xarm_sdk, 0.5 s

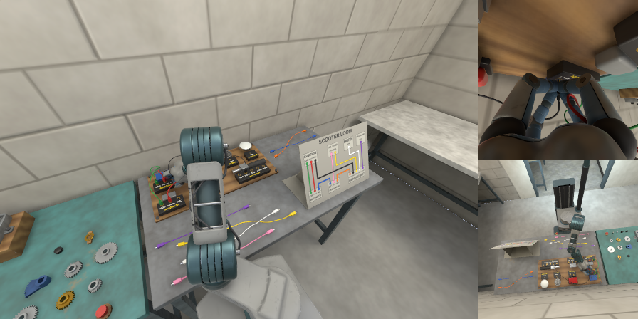R 678 138 909, 60 42 -68, -1 85 52, 8, tips 0 -9 153, 8 0 152, 0 17 156, -16 0 155. Base. Head -28 42. Camera 13 124 1555, 65 -34 -67, -46 -89 0
arm.set_servo_cartesian([678.3, 138.0, 908.7, 142.1, 31.2, 158.8])
arm.set_gripper_position(41)
arm.move_thumb(0.0, -9.3, 152.9)
arm.move_index(7.7, 0.0, 151.9)
arm.move_middle(0.0, 17.4, 155.9)
arm.move_ring(-16.3, 0.0, 155.5)
base.move(0.0, 0.0, 0.0)
head.move(-27.7, 42.4)

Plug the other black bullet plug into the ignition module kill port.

arm.set_servo_cartesian([678.1, 137.8, 889.8, 142.3, 31.1, 158.9])
arm.set_gripper_position(0)
arm.move_thumb(0.0, 6.6, 142.9)
arm.move_index(-16.1, 0.0, 134.0)
arm.move_middle(0.0, -16.3, 132.5)
arm.move_ring(16.1, 0.0, 132.2)
